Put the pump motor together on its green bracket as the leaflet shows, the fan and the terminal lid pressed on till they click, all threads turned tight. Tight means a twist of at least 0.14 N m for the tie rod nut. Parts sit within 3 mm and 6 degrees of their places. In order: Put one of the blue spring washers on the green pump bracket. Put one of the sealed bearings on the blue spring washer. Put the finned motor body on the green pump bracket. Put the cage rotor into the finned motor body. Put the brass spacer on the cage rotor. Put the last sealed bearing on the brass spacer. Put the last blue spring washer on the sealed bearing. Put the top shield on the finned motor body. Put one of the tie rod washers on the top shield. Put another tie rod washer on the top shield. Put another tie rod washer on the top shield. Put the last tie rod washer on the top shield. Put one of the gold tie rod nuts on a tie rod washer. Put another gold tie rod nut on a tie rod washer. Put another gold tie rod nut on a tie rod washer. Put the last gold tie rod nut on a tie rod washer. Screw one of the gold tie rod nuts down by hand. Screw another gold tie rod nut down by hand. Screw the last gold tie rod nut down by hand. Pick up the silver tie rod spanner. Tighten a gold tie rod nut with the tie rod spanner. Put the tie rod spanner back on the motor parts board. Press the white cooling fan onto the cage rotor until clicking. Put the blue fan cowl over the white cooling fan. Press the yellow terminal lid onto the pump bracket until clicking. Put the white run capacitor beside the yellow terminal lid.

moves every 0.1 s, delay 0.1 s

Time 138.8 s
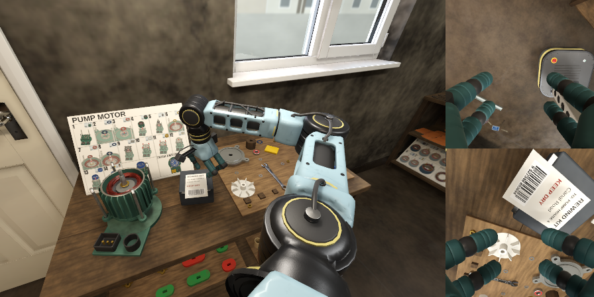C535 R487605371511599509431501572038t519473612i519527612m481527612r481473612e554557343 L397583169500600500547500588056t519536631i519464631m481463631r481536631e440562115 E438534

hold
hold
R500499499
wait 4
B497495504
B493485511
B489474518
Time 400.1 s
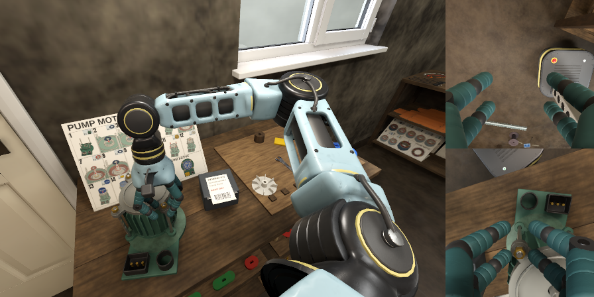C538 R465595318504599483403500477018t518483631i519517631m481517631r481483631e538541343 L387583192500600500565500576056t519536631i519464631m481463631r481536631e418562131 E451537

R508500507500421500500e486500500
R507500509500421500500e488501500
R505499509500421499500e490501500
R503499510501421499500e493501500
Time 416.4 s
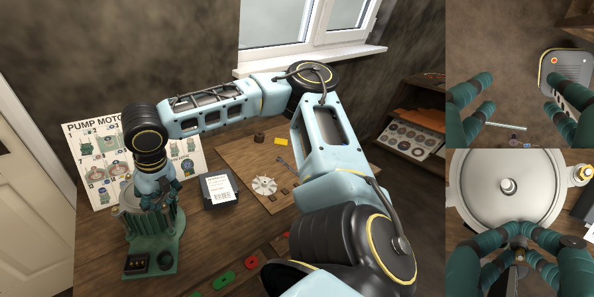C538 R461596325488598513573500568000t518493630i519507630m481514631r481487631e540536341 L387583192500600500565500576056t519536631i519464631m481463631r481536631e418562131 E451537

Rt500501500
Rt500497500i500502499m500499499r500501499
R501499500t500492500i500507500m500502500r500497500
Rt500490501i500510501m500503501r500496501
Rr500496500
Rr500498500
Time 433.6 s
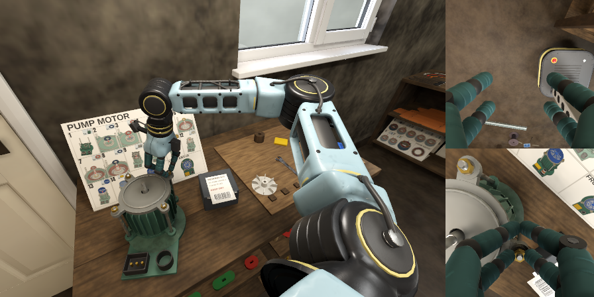C538 R457596352485599508547500588000t518494630i519507631m481512632r481487631e541542343 L387583192500600500565500576056t519536631i519464631m481463631r481536631e418562131 E451537

R507500505501567500500
R505500503501544500500
hold
hold
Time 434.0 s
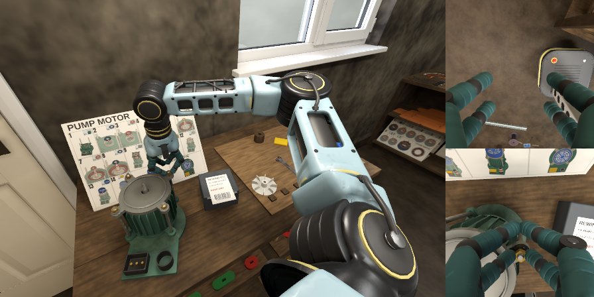C538 R458597354492598516590500543000t518494630i519507631m481513632r481488631e539541343 L387583192500600500565500576056t519536631i519464631m481463631r481536631e418562131 E451537

hold
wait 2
Rt500501500i500498499m500494498r500504499
R501499500t500496500i500503499m500498498r500500499
Rt500491500i500508500m500502499r500497500
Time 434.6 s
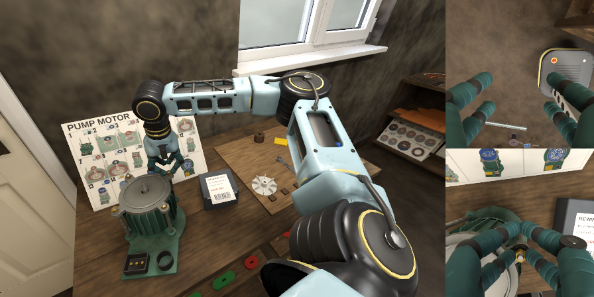C538 R459596354494598517593500536000t518494631i519507631m481513632r481488631e539541343 L387583192500600500565500576056t519536631i519464631m481463631r481536631e418562131 E451537

Rt500490500i500509500m500503499r500495500
Ri500507501m500503500
hold
R500499498500487500500
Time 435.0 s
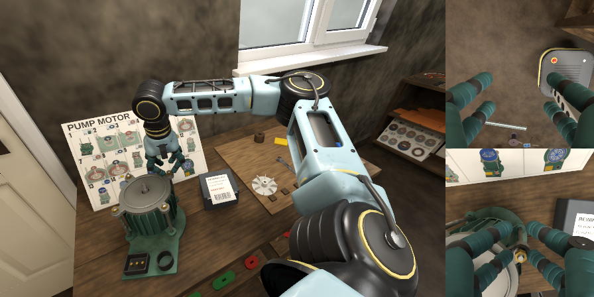C538 R459596354494598517593500536014t518485631i519514630m481516631r481484631e539540342 L387583192500600500565500576056t519536631i519464631m481463631r481536631e418562130 E451537

R497497497500464500500
R495496495500442500500i500501500e507503500
R494497493500429500500e508503500
R495498491500423500500
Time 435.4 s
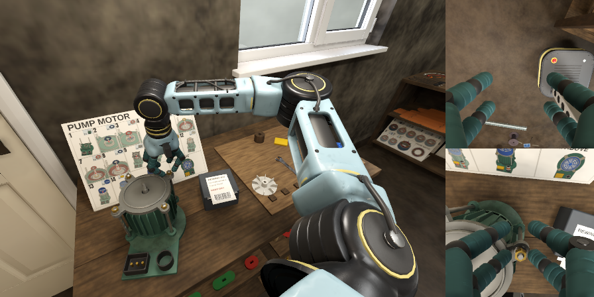C538 R458596353490598514578500562018t518483631i519517631m481517631r481483631e540541343 L387583192500600500565500576056t519536631i519464631m481463631r481536631e418562131 E451537

R497499490500421500500
R500499489500420500500
R502500489499420501500e499505501
R504500490499420501500
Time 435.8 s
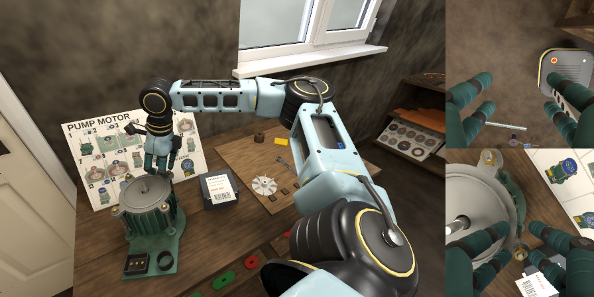C538 R456595350483599502505499600018t518483631i519517631m481517631r481483631e542543343 L387583192500600500565500576056t519536631i519464631m481463631r481536631e418562131 E451537

R506499491499421501500
R508499492500420500500
R509500493500420500500e487501501
R510500495500420500500
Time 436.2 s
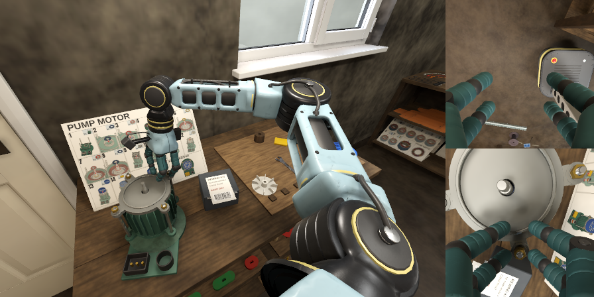C538 R457595347487599489435500576018t518483631i519517631m481517631r481483631e540545343 L387583192500600500565500576056t519536631i519464631m481463631r481536631e418562131 E451537

R511500497500420500500
R511499499500420500500
R511499502500420499500e485500500
R510500504500420499500e485499500
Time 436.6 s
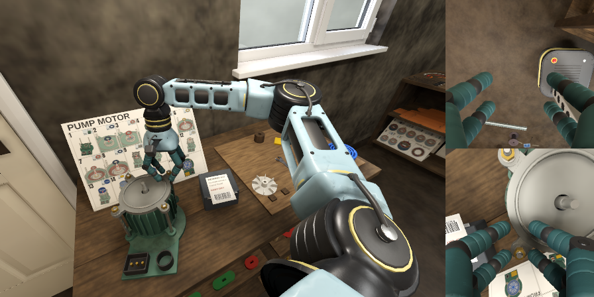C538 R461595346502599483401499487018t518483631i519517631m481517631r481483631e536545344 L387583192500600500565500576056t519536631i519464631m481463631r481536631e418562131 E451537

R509500506500421499500e487499500
R507500508500421499500e491497499
R506499509500421499500
R504499510500420499500
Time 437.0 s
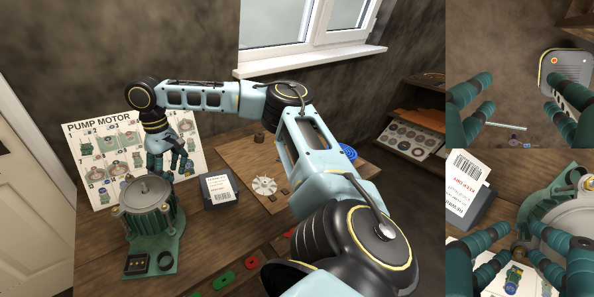C538 R464596347514599491446500416018t518483631i519517631m481517631r481483631e532545343 L387584192500600500565500576056t519536631i519464631m481463631r481536631e418562130 E451537

R501499510500420500500
R499500510500420500500e503500500
R497500509500420500500e506498500
R495499508501420500500
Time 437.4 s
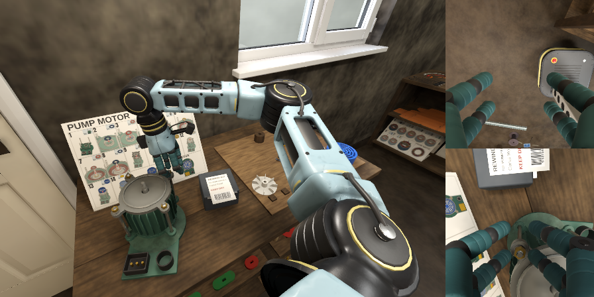C538 R465595351517599503520500402018t518483631i519517631m481517631r481483631e532545343 L387583192500600500565500576056t519536631i519464631m481463631r481536631e418562131 E451537

R493499506501420500500
R494500504501434500500
R496503503501457500500
hold
